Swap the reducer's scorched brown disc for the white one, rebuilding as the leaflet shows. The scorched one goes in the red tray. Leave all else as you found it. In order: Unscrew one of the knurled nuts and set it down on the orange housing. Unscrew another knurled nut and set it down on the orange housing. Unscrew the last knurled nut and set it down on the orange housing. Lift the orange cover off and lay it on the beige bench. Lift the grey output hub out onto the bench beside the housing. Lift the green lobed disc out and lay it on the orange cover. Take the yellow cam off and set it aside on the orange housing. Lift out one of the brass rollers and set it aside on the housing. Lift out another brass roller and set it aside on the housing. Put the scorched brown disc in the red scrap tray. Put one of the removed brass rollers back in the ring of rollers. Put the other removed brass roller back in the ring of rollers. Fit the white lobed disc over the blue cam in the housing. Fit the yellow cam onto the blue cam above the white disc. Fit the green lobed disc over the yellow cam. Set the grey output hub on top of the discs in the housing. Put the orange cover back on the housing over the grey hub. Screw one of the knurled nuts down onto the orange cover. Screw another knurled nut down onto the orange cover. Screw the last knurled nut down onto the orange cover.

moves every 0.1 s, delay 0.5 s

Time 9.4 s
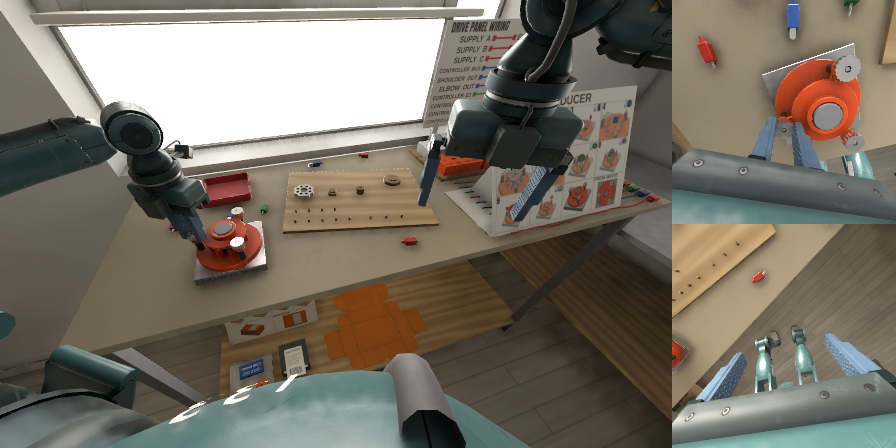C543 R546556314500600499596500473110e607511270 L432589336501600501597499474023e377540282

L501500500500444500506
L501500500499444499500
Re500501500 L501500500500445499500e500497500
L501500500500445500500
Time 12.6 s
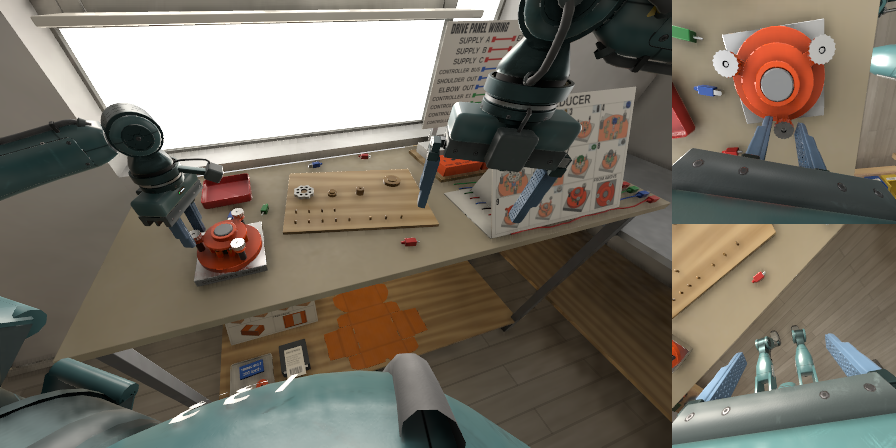C543 R546556314500600499596500473110e607512270 L432590336501600501472501404032e377541282

L500500500500551500500
L500500500501551500500
L500500500501552500500
L500500500500552500500
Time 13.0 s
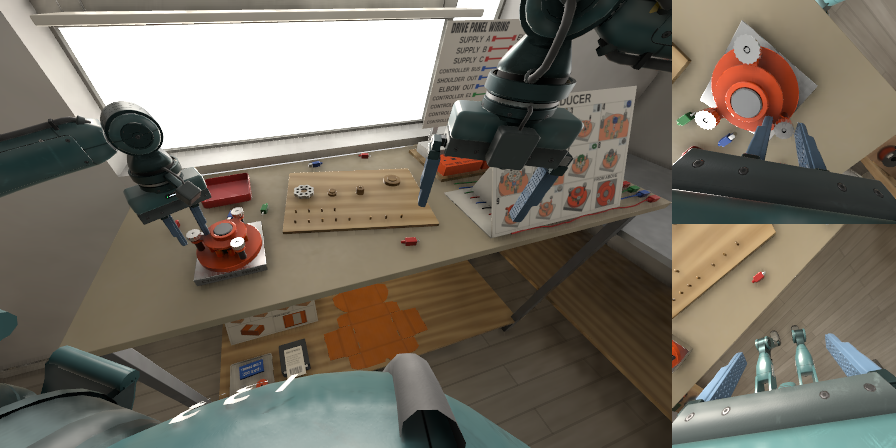C543 R546556314500600499596500473110e607511270 L432589336501600501413501451032e377540282

L500500500500551501500
L500500500500551501500
L500500500500552500500
Re500500499 L500500500500552500500e500497499
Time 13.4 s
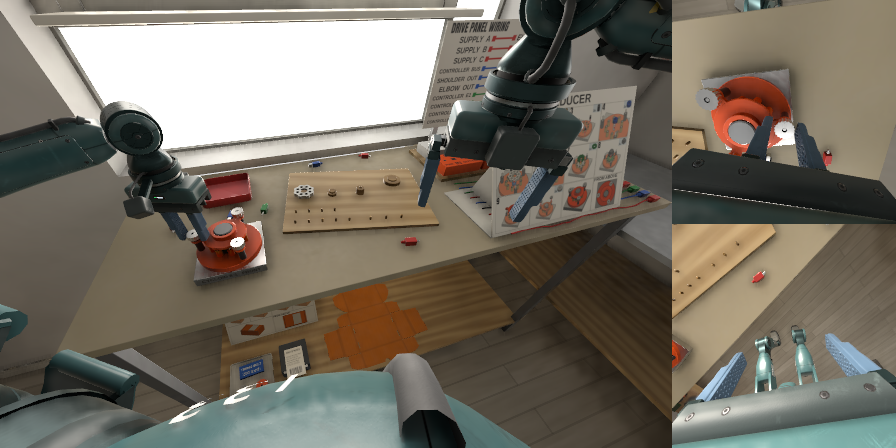C543 R546556314500600499596500473110e607511270 L432589336501600501403501526032e377541282

L500500500500551500500
L500499500500551500500
L500501500500552500500
L500501500501552500500
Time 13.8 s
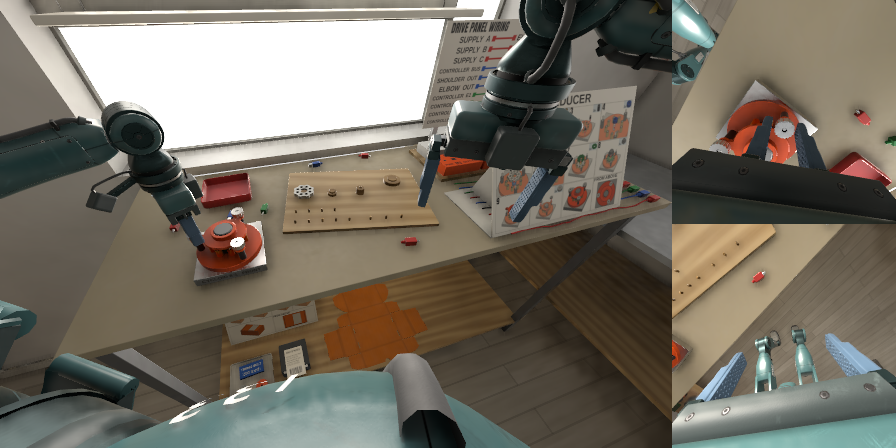C543 R546556314500600499596500473110e607511270 L432589336501600500449500586032e377541283

L500500500501551500500
L500500500500551500500
L500500500500552500500
L500500500500552500500
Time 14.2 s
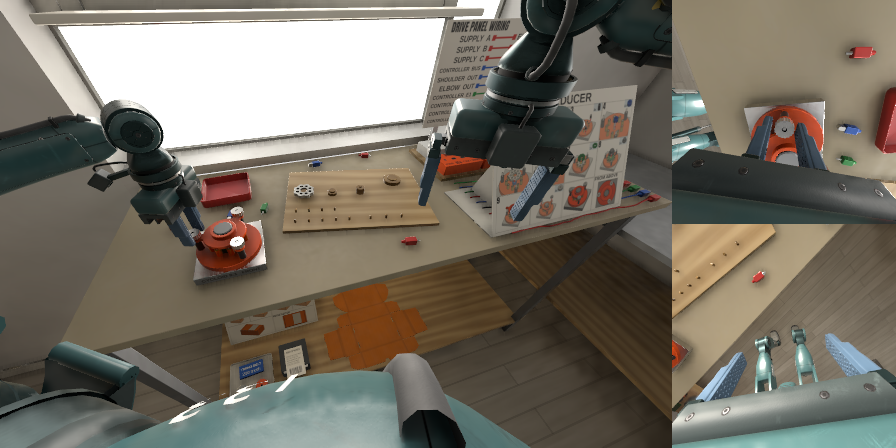C543 R546555314500600499596500473110e607511270 L432589336501600500524500597032e377540283

L500500500500551500500
L500500500500551500500
L500500500501548500488
L500500500501531500500
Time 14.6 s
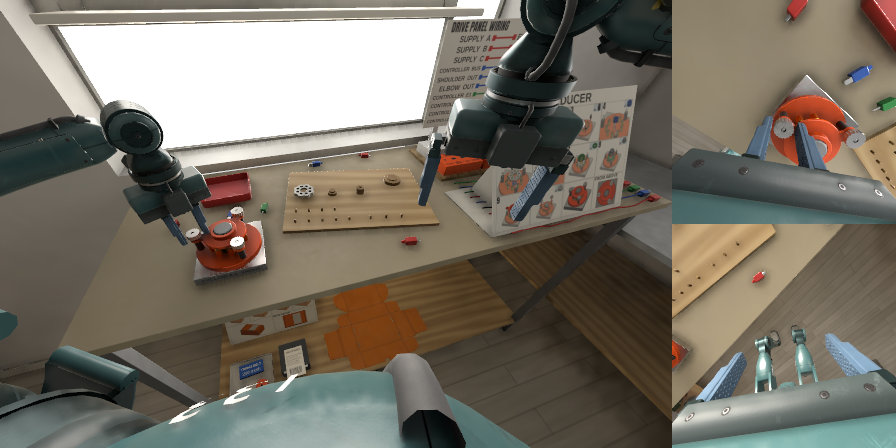C543 R546556314500600499596500473110e607511270 L432589336501600501585499552032e377540283

Re500500500 L500500500500512500500e500496500
L501500500500503500500
hold
L500500500500500500494
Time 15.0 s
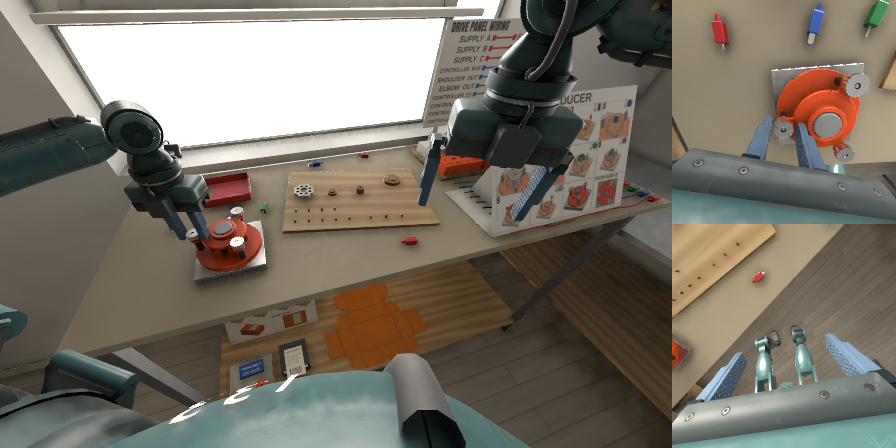C543 R546556314500600499596500473110e607511270 L432589336501600501598499480030e377541282

hold
hold
hold
L501500500500478500500
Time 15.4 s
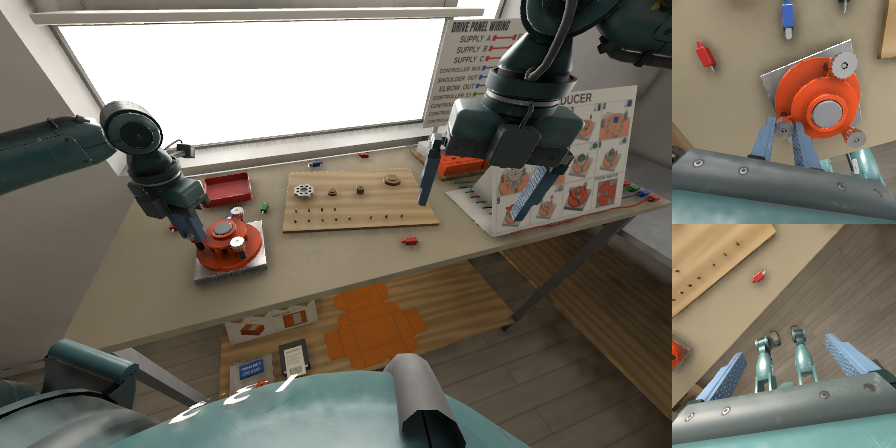C543 R546556314500600499596500473110e607511270 L432589336501600501595500469024e377540282

L501500500500456500500
L501500500500449500500
L500500500500448500500
L500500500500448499500
L500500500500449499500
L500500500500448500500
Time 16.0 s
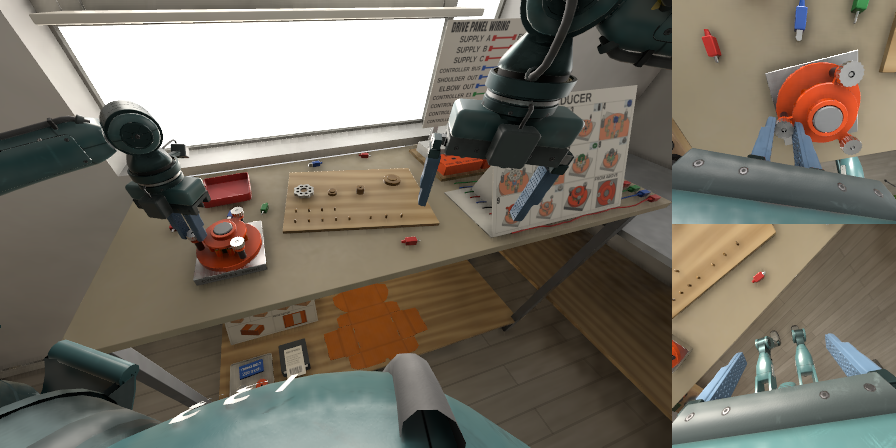C543 R546556314500600499596500473110e607511270 L432589336501600501600499500024e377540282

L500500500500448500500
L500500500499448500500
L500500500499448499500
L500500500500448500500
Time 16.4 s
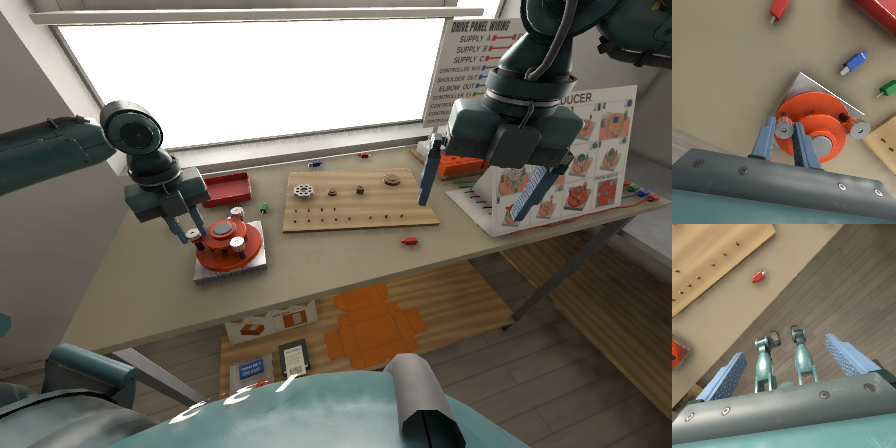C543 R546556314500600499596500473110e607511270 L432589336501600501571499570024e377540282

L500500500500448500500
Re500500500 L500500500500448500500e500496500
L500500500500448500500
L500500500500448500500
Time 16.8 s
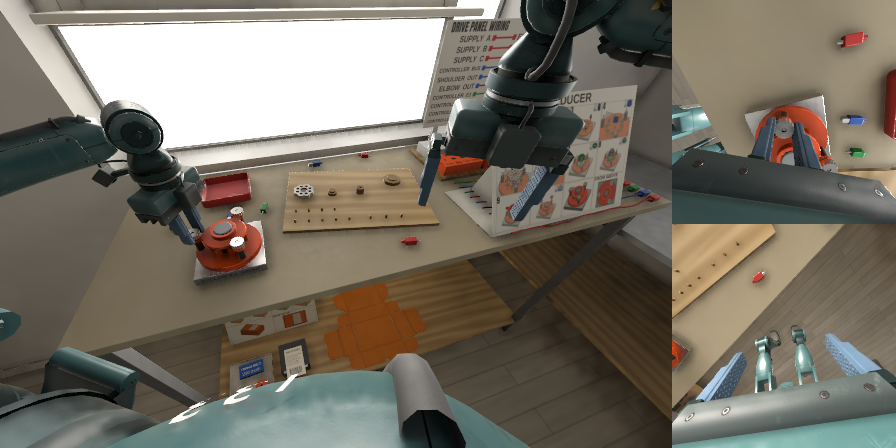C543 R546556314500600499596500473110e607511270 L432589336501600501501499600024e377540283

L500500500500449500500
L501500500500449499500
L501500500500448499500
L501500500500448499500
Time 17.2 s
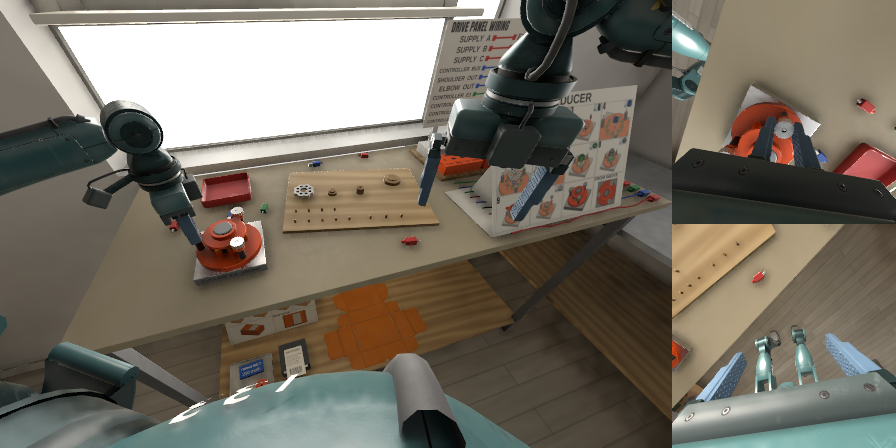C543 R546556314500600499596500473110e607511270 L432589336501600501430500571024e377539283

L501500500500448499500
L501500500500448499500
L501500500500448499500
L501500500500449499500
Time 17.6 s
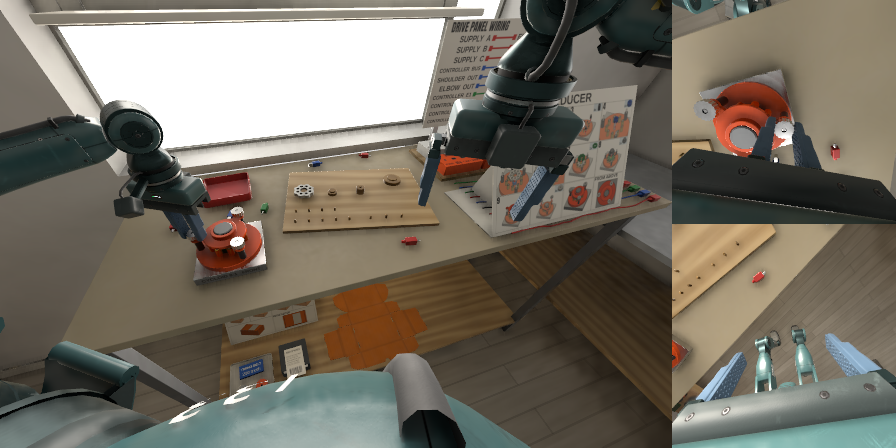C543 R546556314500600499596500473110e607511270 L432589336501600501400501502024e377540283

L501500500500448499500
L501500500500448499500
L501500500500448500500
Re500500500 L501500500500448500500e500496500
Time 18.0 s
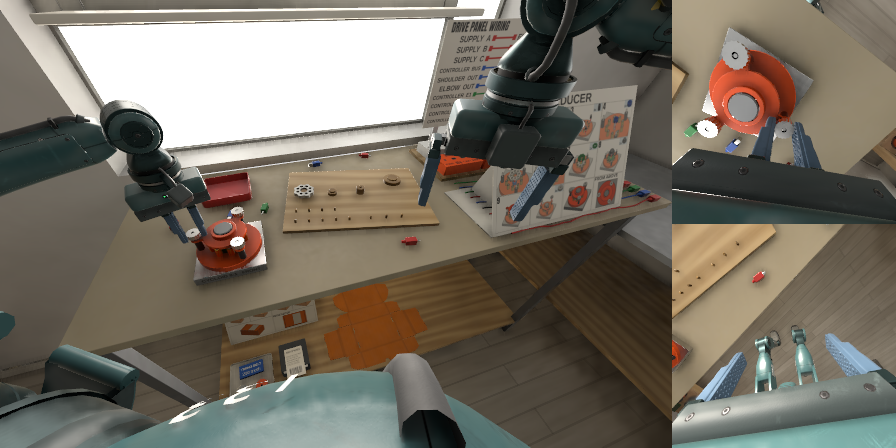C543 R546556314500600499596500473110e607511270 L432589336501600501428501431024e377540283

L501500500500452500510
L501500500500471499508
L500500500500494500500
L499500500500521500500
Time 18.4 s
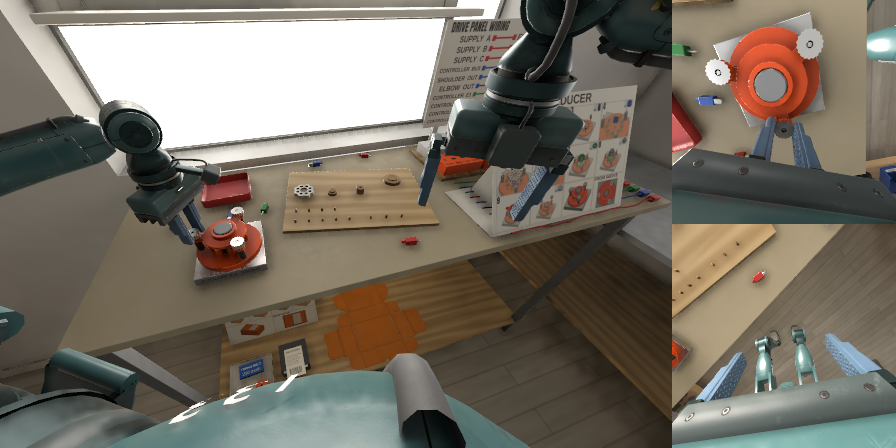C543 R546556314500600499596500473110e607511270 L432589336501600501497501400024e377540282

L500500500500542500500
L500500500500550500500
L500500500500551500500
L500500500500551500500
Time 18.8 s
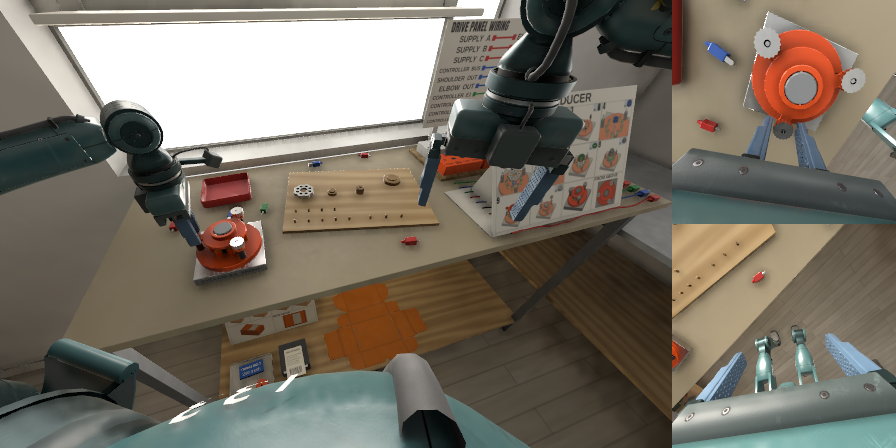C543 R546556314500600499596500473110e607511270 L432589336501600501540500408032e377539282

L500500500500552500500
L500500500500552500500
L500500500500551500500
L500500500501551500500
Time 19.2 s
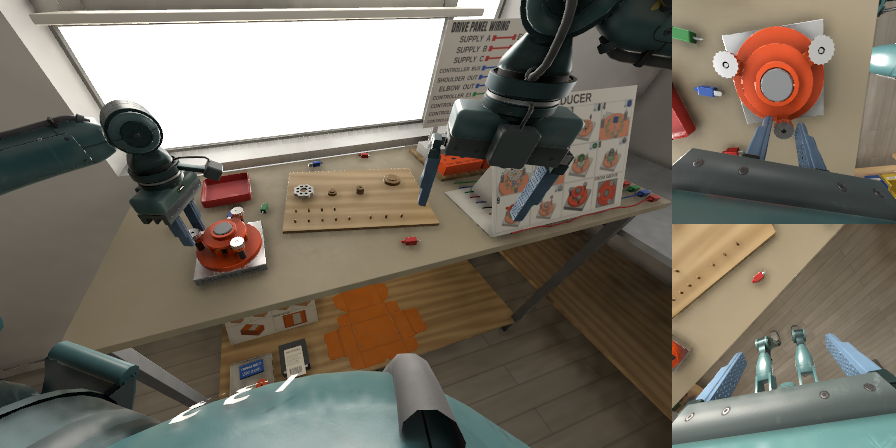C543 R546556314500600499596500473110e607511270 L432589336501600501472501404032e377540282

L500500500501552500500
L500500500500552500500
L500500500500551500500
L500500500500551500500e500497500
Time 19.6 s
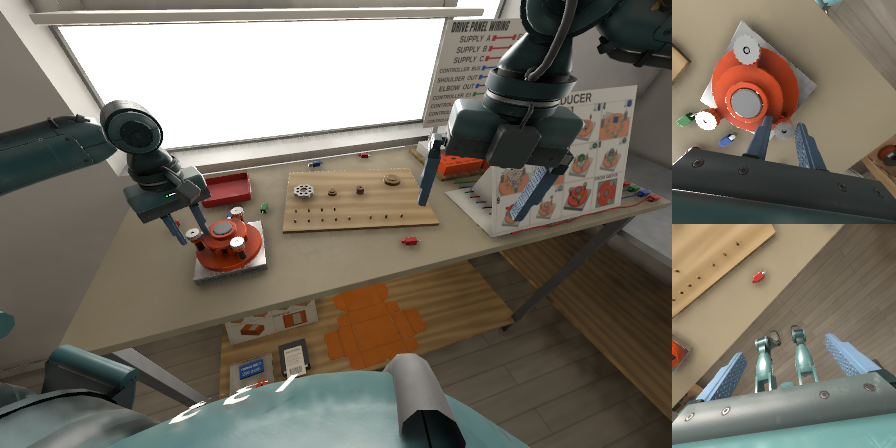C543 R546556314500600499596500473110e607511270 L432589336501600500413501451032e377540283

Re500502501 L500500500500552500500
Re500504501 L500500500500552501500e500498501
L500500500500551501500
L500499500501551500500
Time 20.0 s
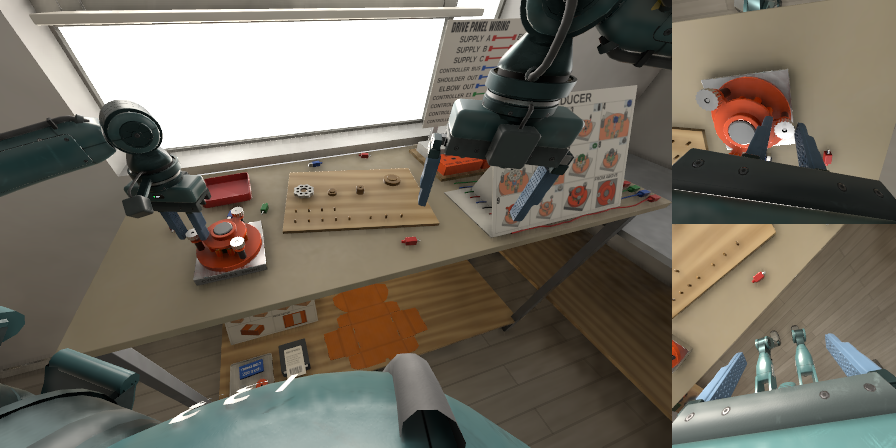C543 R546556314500600499596500473110e607511270 L432589336501600501403501526032e377540282

L499501500500551500500
L500500500500552500500
L500500500500552500500
L500500500500552500500
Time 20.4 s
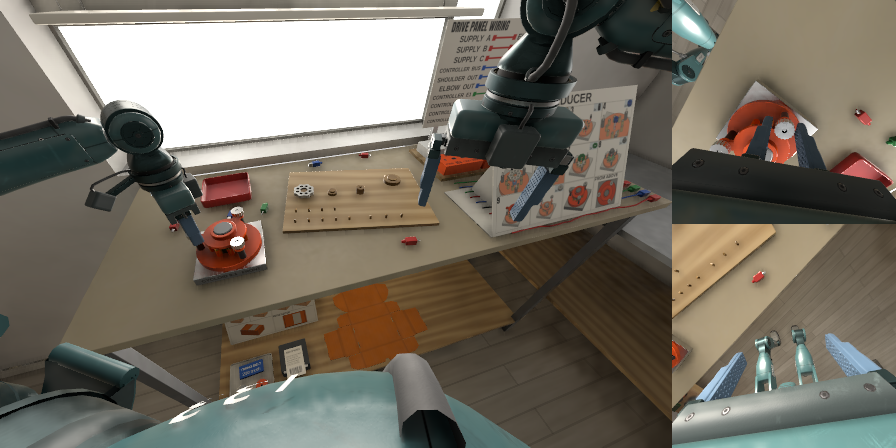C543 R546555314500600499596500473110e607512270 L432589336501600500449500586032e377539283

L500500500500551500500
L500500500501551500500
L500500500501551500500
L500500500500552500500
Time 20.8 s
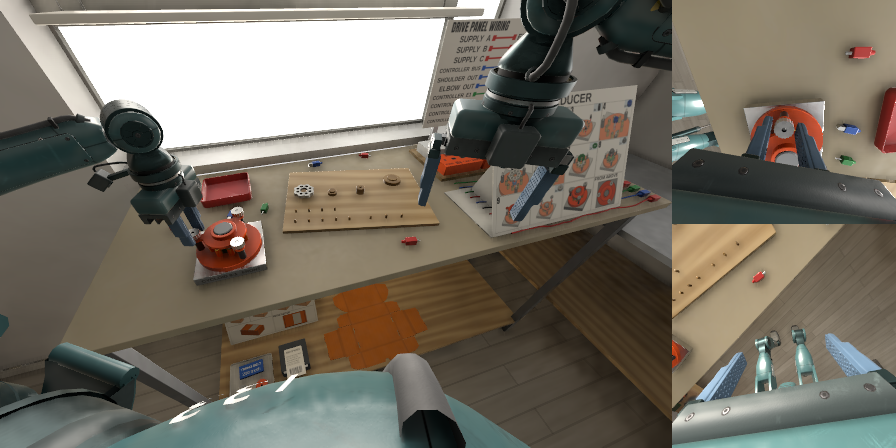C543 R546556314500600499596500473110e607512270 L432589336501600500524499597032e377540283

L500500500500552500500
L500500500500551500500
L500500500500548500488e500497500
L500500500500531500500
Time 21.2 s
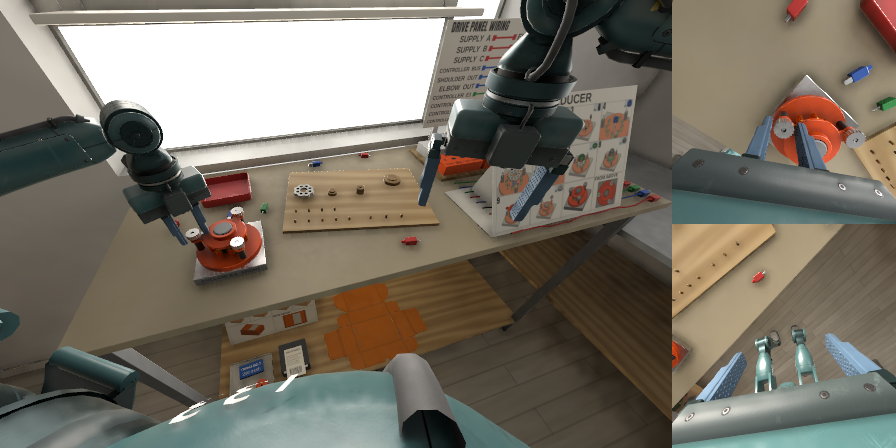C543 R546556314500600499596500473110e607512270 L432589336501600501585499553032e377540282

L500500500501512500500
L501500500500503500500
hold
L501500500500500500494
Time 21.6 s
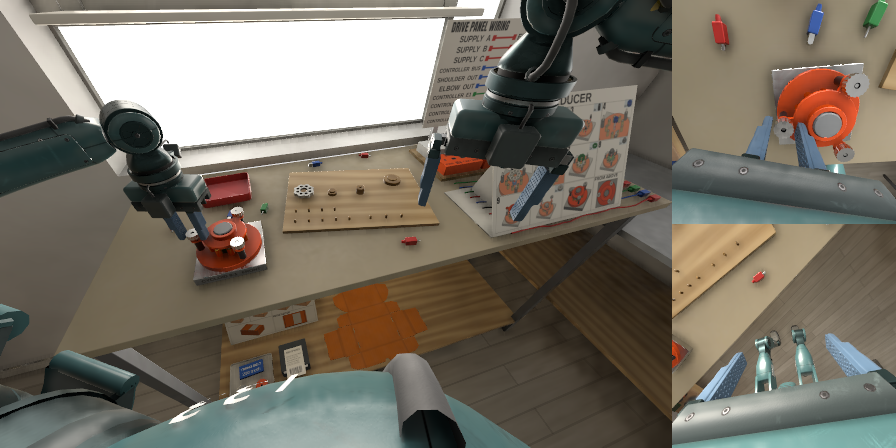C543 R546556314500600499596500473110e607512270 L432589336501600500598499480029e377541283

hold
hold
hold
L501500500500478500500
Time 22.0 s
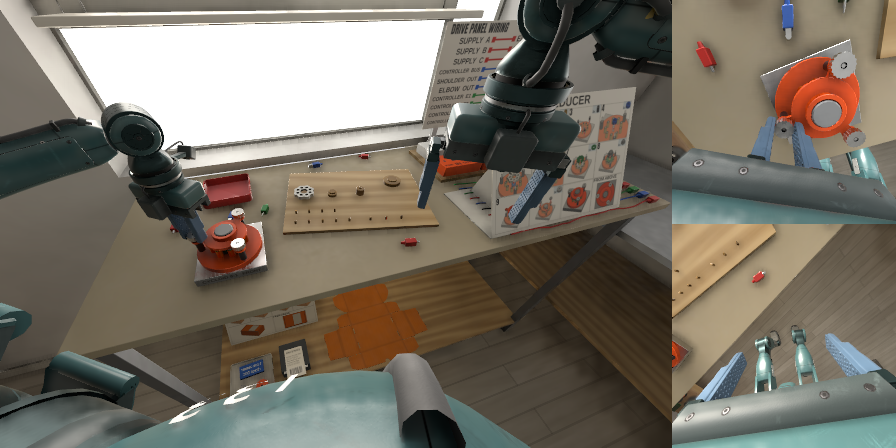C543 R546557314500600499596500473110e607512270 L432590336501600501595499469024e377541283

L501500500500456500500
L501500500500448500500
L500500500500448500500
L500500500500448500500
L500500500500447500500
L501500500500447500500
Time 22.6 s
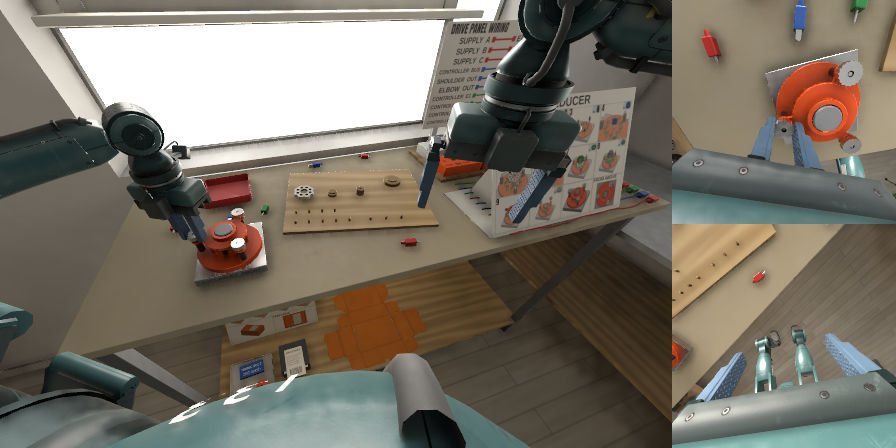C543 R546556314500600499596500473110e607512270 L432590336501600501600499500024e377541283

L501500500500448500500
L500500500500449500500
L500500500500448500500
L500500500500448500500
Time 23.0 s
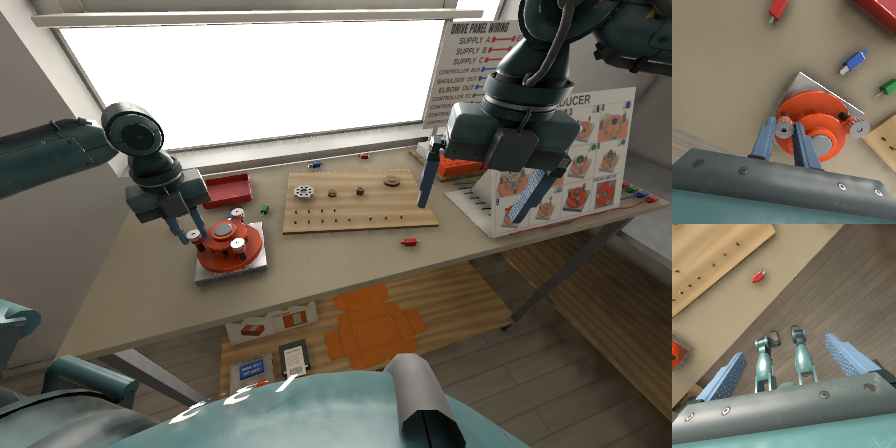C543 R546557314500600499596500473110e607512270 L432590336501600501571499570024e377541283

L500500500500448500500
L500500500500448500500
Re500500500 L500500500500448500500e500496499
L501500500500448500500
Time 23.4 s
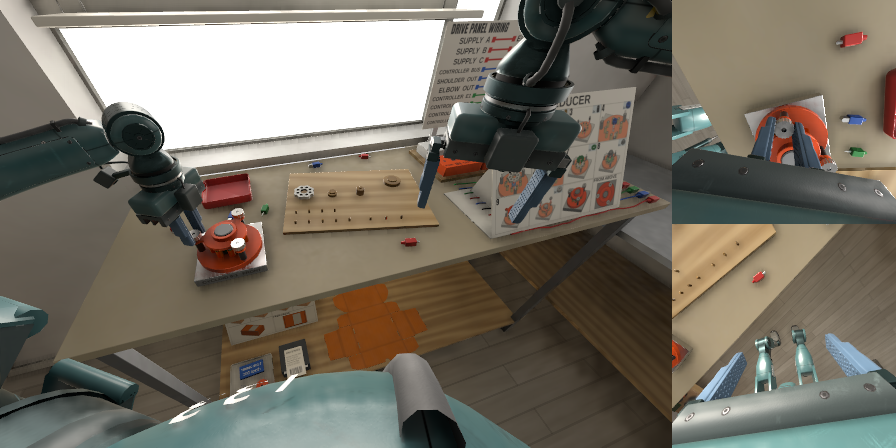C543 R546557314500600499596500473110e607512270 L432590336501600501501499600024e377541283

L501500500500448500500
L501500500500448500500
L500500500500449500500
L500500500500449500500
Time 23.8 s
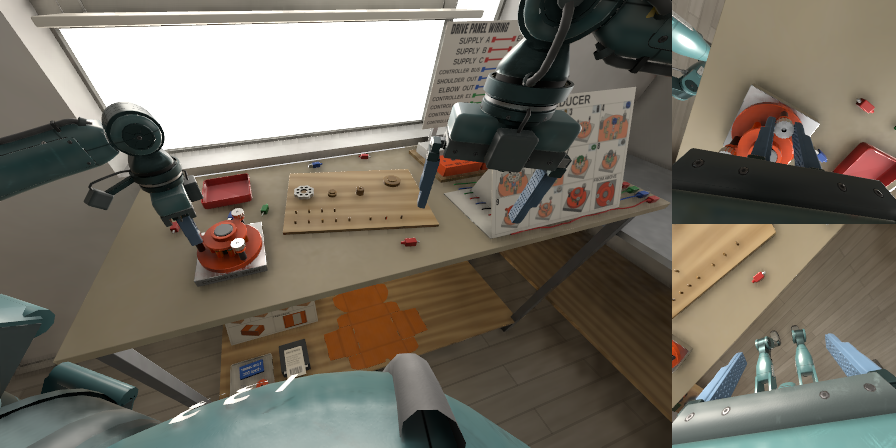C543 R546557314500600499596500473110e607512270 L432590336501600500430500572024e377541283

L501500500500448500500
L501500500500448500500
L501500500500448500500
L501500500500448500500
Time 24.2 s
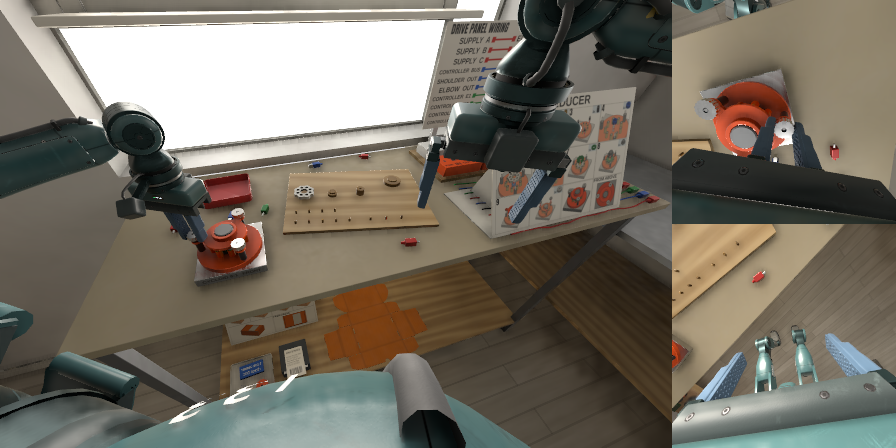C543 R546557314500600499596500473110e607512270 L432590336501600500400501502024e377541283

L501500500500448500500
L501500500500448500500
L501500500500448500500
L501500500500448500500
